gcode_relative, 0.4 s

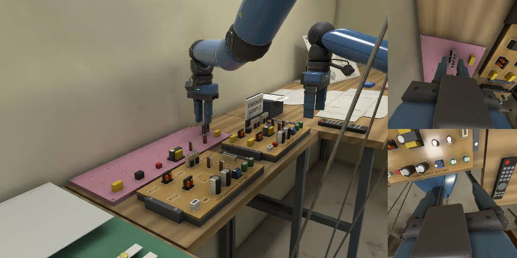R 230 -250 93, 0 0 -100, 0 -100 0, 94. L 548 -99 51, 0 0 -100, -100 0 0, 27. Camera -67 723 382, 59 -74 -34, -79 -61 -4

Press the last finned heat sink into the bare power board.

T1 G91 G1 X0.0 Y0.1 Z0.0
T2 G91 G1 X0.6 Y-0.1 Z-21.7
